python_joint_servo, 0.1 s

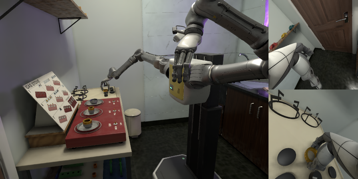R joints 81 93 -122 80 77 -21 58, 577 -776 26, 0 0 -100, 82 -57 0, 53, tips 13 15 134, 26 84 136, 7 85 135, -11 44 69. L joints 110 120 -63 117 -88 111 -120, 343 479 407, 0 0 -100, -71 -70 0, 104, tips 9 10 133, 25 -112 135, 6 -113 135, -11 -113 131. Torso joints 657. Base. Camera 643 1016 535, -21 -94 -28, -97 23 -4
right.servo_j([1.408, 1.628, -2.125, 1.401, 1.340, -0.361, 1.008])
right.gripper.move(0.053)
right.move_thumb(0.013, 0.015, 0.134)
right.move_index(0.026, 0.084, 0.136)
right.move_middle(0.007, 0.085, 0.135)
right.move_ring(-0.011, 0.044, 0.069)
left.servo_j([1.918, 2.095, -1.091, 2.043, -1.544, 1.936, -2.100])
left.gripper.move(0.104)
left.move_thumb(0.009, 0.010, 0.133)
left.move_index(0.025, -0.112, 0.135)
left.move_middle(0.006, -0.113, 0.135)
left.move_ring(-0.011, -0.113, 0.131)
torso.move(0.657)
base.move(0.000, 0.000, 0.000)

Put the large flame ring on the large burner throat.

right.servo_j([1.460, 1.669, -2.100, 1.469, 1.302, -0.436, 1.024])
right.gripper.move(0.038)
right.move_thumb(0.014, 0.030, 0.132)
right.move_index(0.025, 0.075, 0.135)
right.move_middle(0.007, 0.076, 0.133)
right.move_ring(-0.011, 0.044, 0.065)
left.servo_j([1.918, 2.098, -1.091, 2.044, -1.544, 1.935, -2.101])
